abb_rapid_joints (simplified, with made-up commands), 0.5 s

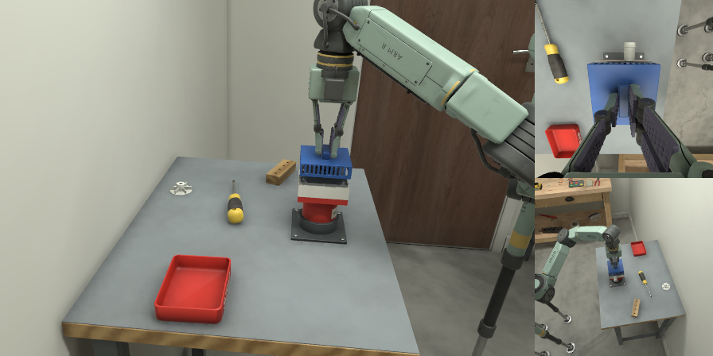R joints -50 114 65 88 64 114 51, 693 1 181, 0 0 -100, -98 17 0, 13. Torso joints 488. Base. Camera 889 754 473, -10 -90 -43, -99 9 4
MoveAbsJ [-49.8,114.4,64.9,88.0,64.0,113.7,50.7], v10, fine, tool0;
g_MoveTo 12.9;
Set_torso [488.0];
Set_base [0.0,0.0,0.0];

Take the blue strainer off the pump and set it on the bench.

MoveAbsJ [-48.9,116.2,64.1,84.9,63.2,115.5,51.7], v50, fine, tool0;
g_MoveTo 0.3;
